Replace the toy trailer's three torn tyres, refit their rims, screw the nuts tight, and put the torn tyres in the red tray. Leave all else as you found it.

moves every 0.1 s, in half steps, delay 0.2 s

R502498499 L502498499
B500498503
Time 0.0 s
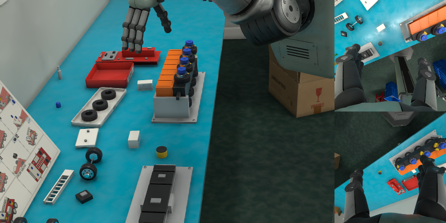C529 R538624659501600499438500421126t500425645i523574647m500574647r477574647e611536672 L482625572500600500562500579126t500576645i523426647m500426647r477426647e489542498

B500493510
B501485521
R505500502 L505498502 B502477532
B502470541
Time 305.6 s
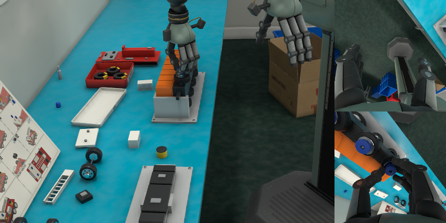C529 R500666609500600500550501413023t500480645i523513645m500520647r477512645e497569678 L561626539501600500451500587126t500576645i523426647m500426647r477426647e632542518

R504500505500604500500t500506498i500499500m500490497r500499500e496510497
R504500503500604500500t500508498i500498500m500489497r500498500e503494492
R504500503499604498500t500509497e504494494
R505498502499604498500t500508497
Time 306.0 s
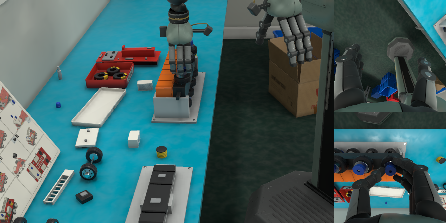C529 R500666609499600500475500403022t500480645i523513645m500520647r477513645e497568678 L561625539501600500451500587126t500576645i523426647m500426647r477426647e632542518

R504500500500596500500t500505498m500492498
R503500501500562500500t500501500m500497499
R503498501500514500500t500499500i500501500m500500499r500501500
R501500502500458500500t500499500i500502500m500501500r500502500e505488496
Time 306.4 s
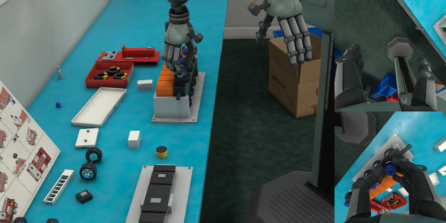C529 R500666609500600501421500438023t500480645i523512645m500521647r477511645e496570678 L561625540501600500451500587126t500576645i523426647m500426647r477426647e632542518

R501500502500414500500t500499500
R501498502500394500500t500498500i500502500m500501500r500502500
R499498503500390500500t500496500i500504500m500503500r500504500e509480496
R499498503500390500500t500494500i500509501m500505500r500509501
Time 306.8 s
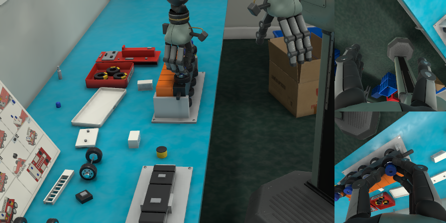C529 R500666609500600501462501407026t500479645i523514645m500522647r477513645e497568677 L561625539501600500451500587126t500576645i523426647m500426647r477426647e632542518

R499498503501390502500t500496500i500509501m500503500r500509501
R501498502501390502500m500500499r500508501e508482494
R500498500500392500500
R498498501500390500500i500502500e510478493
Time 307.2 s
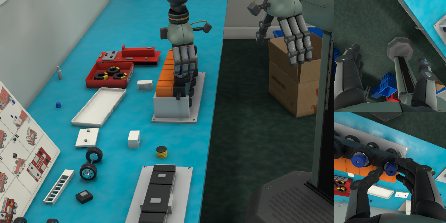C529 R500666609500600500543500410034t500474645i523522646m500526647r477522646e499563677 L561625539501600500451500587126t500576645i523426647m500426647r477426647e632542518

R498498501500390500500
R501498502500390500500
R503500501500392500500e513480489
R502500499501390502500
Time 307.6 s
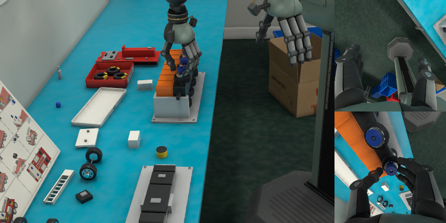C529 R500666609500600500596500470033t500474645i523524646m500524646r477524647e501559675 L561626539501600500451500587126t500576645i523426647m500426647r477426647e632542518

R502498499501390502500e502498495
R503498501500390500500
R501498502500390500500e496508502
R503498501500388500500
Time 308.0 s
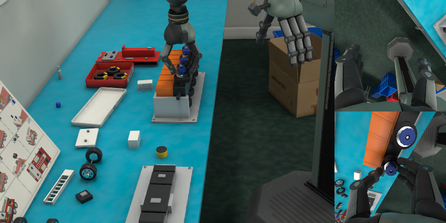C529 R500666608500600500587500550033t500474645i523524646m500524646r477524647e503557674 L561626539501600500451500587126t500576645i523426647m500426647r477426647e632542518

R503500501500390500500
R503498501500390500500e498502496
R503498501501390502500
R502500504501390502500e496506500
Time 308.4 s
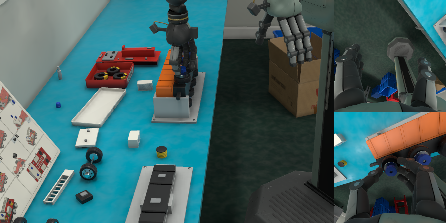C529 R500666608501600500521500598033t500474645i523524646m500524646r477524647e503556674 L561625539501600500451500587126t500576645i523426647m500426647r477426647e632542518

R504498503500390500500
R504498503500392500500e498504501
R504498503500390500500e497504499
R502500504500390500500
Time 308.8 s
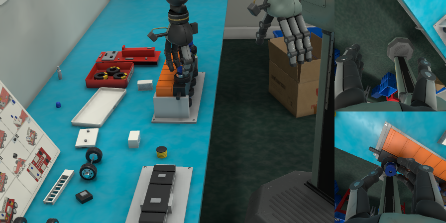C529 R500666608500600500443500582033t500474645i523524646m500524646r477524647e503556674 L561626539501600500451500587126t500576645i523426647m500426647r477426647e632542518

R501498502500390500500t500502500i500499500m500499500r500498500
R502498504501390502500t500506500i500496500m500495500r500495500
R502498504501398502500
R502498504500436500500t500505500i500496500m500495500r500495500
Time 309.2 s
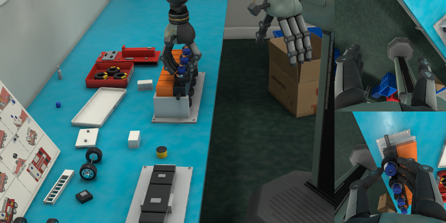C529 R501666608500600500401500513030t500475645i523523646m500523646r477523647e505554673 L561626539501600500451500587126t500576645i523426647m500426647r477426647e632542518

Rt500504500i500496500m500499500r500496500
Rt500502499i500499500r500499500
R501500502500500500500t500507497i500498499m500496498r500498499
Rt500511496i500497499m500493498r500496499
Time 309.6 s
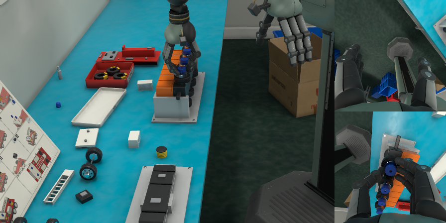C529 R501666609500600500401500485025t500479645i523519646m500522647r477518647e506552672 L561625539501600500451500587126t500576645i523426647m500426647r477426647e632542518

R501498502500508500500t500512495i500496498m500492497r500496498
R500498500500546500500t500512496i500496499m500491498r500496499
R500498500498586501500r500497499e491516504
R500498500498604501500
R498498501499608498500i500499500m500489497
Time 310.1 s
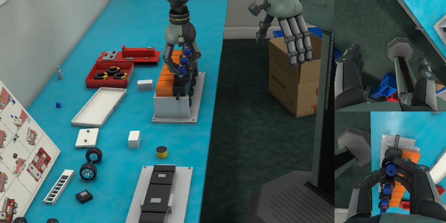C529 R501666608500600501400500508022t500482644i523515645m500522647r477514645e504554673 L561625539501600500451500587126t500576645i523426647m500426647r477426647e632542518

R498498501499608498500i500499500r500499500
R498498501500610500500e487520504
R499498503500608500500i500499500
R499498503498608501500t500511496m500488497r500499500
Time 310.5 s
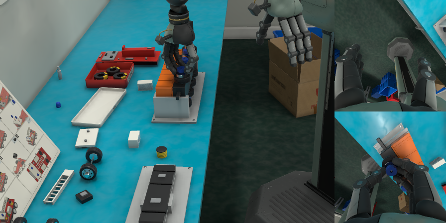C529 R501666608501600500437500578022t500482644i523514645m500522647r477512645e501559675 L561625539501600500451500587126t500576645i523426647m500426647r477426647e632542518

R499498503498608501500e490520507
R500498504499608498500
R500498504499610498500
R500500504500610500500t500510497m500489497r500501500
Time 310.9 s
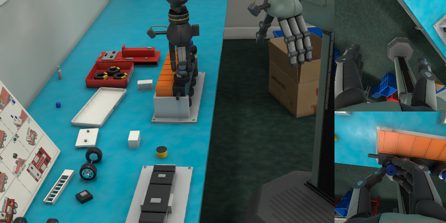C529 R500666608500600500514500599022t500482644i523513645m500522647r477511645e499564676 L561626539501600500451500587126t500576645i523426647m500426647r477426647e632542518

R502498504500608500500t500509497i500501500e492516502
R502498504500608500500m500490497
R502500504498610501500t500508497
R502500504497608499500e499506503
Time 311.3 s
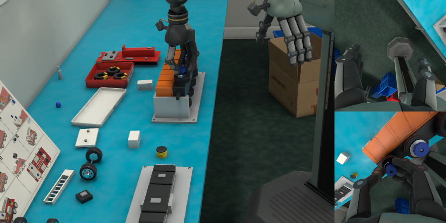C529 R500666608500600500582500557022t500482645i523513645m500522647r477512645e497568677 L561625539501600500451500587126t500576645i523426647m500426647r477426647e632542518

R502498504499608498500r500501500e504492498
R502498504500608500500
R504500503500608500500e499502498
R504500503500608500500e503494496
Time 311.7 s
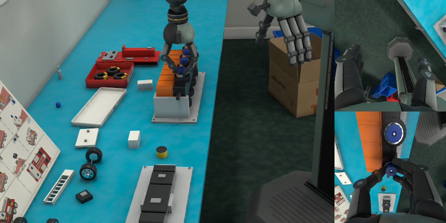C529 R500666609500600500598500479022t500482645i523514645m500522647r477512645e496569678 L561625539501600500451500587126t500576645i523426647m500426647r477426647e632542518

R504498503500610500500t500509497r500499500
R504498503497608499500e499502498
R503500501497610499500e503494496
R503500501500610500500
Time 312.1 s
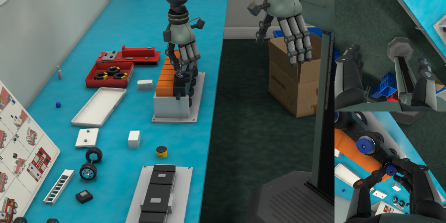C529 R500666609500600500551500414022t500482645i523514645m500521647r477513645e497569678 L561625539501600500451500587126t500576645i523426647m500426647r477426647e632542518

R503498501500608500500e500502496
R503500501500608500500e502494495
R502500499500608500500
R502500499497602499500t500506498m500493498r500501500e496514500
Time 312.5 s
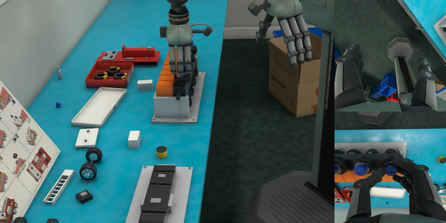C529 R500666609500600500473500404022t500482645i523514645m500522647r477512645e497568678 L561625540501600500451500587126t500576645i523426647m500426647r477426647e632542518

R503498501498566501500t500502499m500497499r500501500
R501498502500516500500t500499500m500501500
R501500502500458500500i500501500
R501500502500414500500t500499500i500502500m500501500r500501500
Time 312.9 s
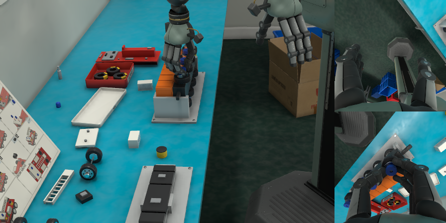C529 R501666609500600500424500435023t500482645i523514645m500522647r477513645e496569678 L561625539501600500451500587126t500576645i523426647m500426647r477426647e632542518

R499498503501394502500t500499500m500501500r500502500e508482494
R499498503501390502500t500497500i500504500m500503500r500504500
R501498502500390500500t500493500i500506501m500505500r500508501e508480494
R499498503500390500500i500507502m500503500r500508502
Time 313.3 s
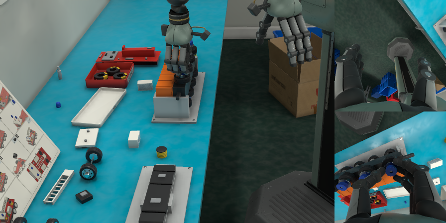C529 R500667609499600500477500403026t500480645i523515645m500524647r477514645e498566677 L561626539501600500451500587126t500576645i523426647m500426647r477426647e632542518

R499500503501392502500t500496500i500506502m500501500r500507502
R501500502501392502500i500504501m500498500e511480490
R500498500500390500500r500503500
R500498500502390499500
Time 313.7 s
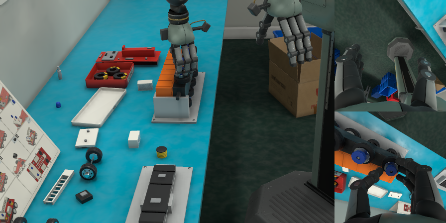C529 R500667609499600500556500417035t500474645i523522646m500527647r477522647e500562676 L561626539501600500451500587126t500576645i523426647m500426647r477426647e632542518

R501498502501392502500i500501500e512480488
R501498502501390502500
R501498502500390500500
R500498500500390500500e501500497
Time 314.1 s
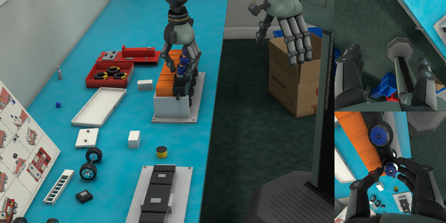C529 R500667609500600500599500485034t500474645i523524647m500525647r477524646e502557675 L561625539501600500451500587126t500576645i523426647m500426647r477426647e632542518

R502498499500390500500
R503500501500392500500e496508497
R503498501501390502500
R503500501501390502500e500502496
